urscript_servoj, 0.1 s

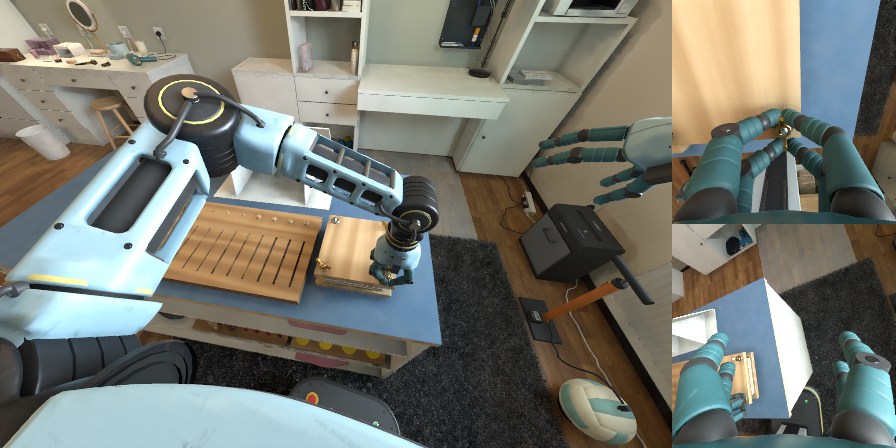R joints 101 68 -76 101 -85 77 -46, 554 -284 1092, 51 27 -82, -7 -93 -35, 112, tips 19 -66 131, 19 66 131, -19 66 131, -19 -66 131. L joints 107 11 -112 101 -76 69 -4, 393 -21 869, 0 0 -100, 3 -100 0, 0, tips 19 4 129, 19 -10 130, -19 -4 130, -19 9 129. Torso joints 629. Base. Head 17 50. Camera 129 21 1330, 62 19 -76, 29 -96 0
servoj([1.7575, 1.1928, -1.3277, 1.7653, -1.4864, 1.3486, -0.7998]) # right
rq_move(0) # right
set_thumb([0.019, -0.066, 0.131]) # right
set_index([0.019, 0.066, 0.131]) # right
set_middle([-0.019, 0.066, 0.131]) # right
set_ring([-0.019, -0.066, 0.131]) # right
servoj([1.8688, 0.1902, -1.9546, 1.7678, -1.3319, 1.2049, -0.0624]) # left
rq_move(255) # left
set_thumb([0.019, 0.004, 0.129]) # left
set_index([0.019, -0.010, 0.130]) # left
set_middle([-0.019, -0.004, 0.130]) # left
set_ring([-0.019, 0.009, 0.129]) # left
set_torso([0.629])
set_base([0.000, 0.000, 0.0000])
set_head([0.2947, 0.8665])

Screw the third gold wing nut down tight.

servoj([1.7570, 1.1945, -1.3277, 1.7672, -1.4863, 1.3479, -0.7996]) # right
set_thumb([0.019, -0.065, 0.131]) # right
set_middle([-0.019, 0.065, 0.131]) # right
set_ring([-0.019, -0.065, 0.131]) # right
servoj([1.8725, 0.1920, -1.9511, 1.7722, -1.3328, 1.2060, -0.0694]) # left
set_thumb([0.018, -0.020, 0.112]) # left
set_index([0.019, 0.030, 0.098]) # left
set_middle([-0.019, 0.033, 0.095]) # left
set_ring([-0.019, -0.029, 0.097]) # left
